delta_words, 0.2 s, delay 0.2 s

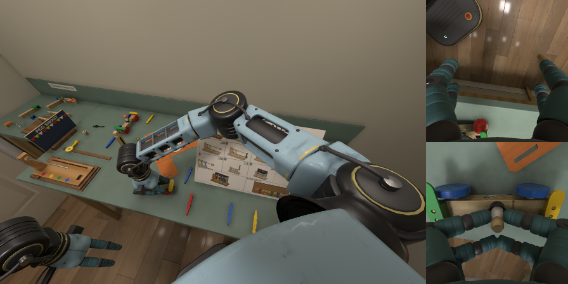R -229 585 240, 1 100 -1, 100 -1 1, 10, tips 19 -12 109, 19 13 109, -19 6 108, -19 -6 108. L -343 542 36, 0 100 0, -100 0 6, 105, tips 19 63 131, 19 -59 133, -19 -63 131, -19 64 131. Base. Head -32 50. Camera 618, 0 77 64, 100 0 0

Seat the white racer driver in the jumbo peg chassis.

R right 0 open 3t500498500i500502500m500502500r500498500 L right 0i500500499m500500500r500501500 B500500500
